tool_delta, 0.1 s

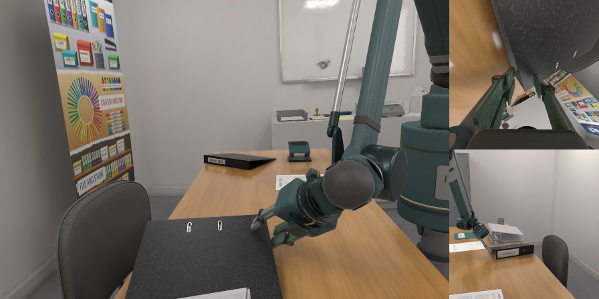R 85 364 742, -38 59 71, -84 -55 1, 49. Camera 434, -1 20 98, 100 6 0

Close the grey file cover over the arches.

R501499502501500500499
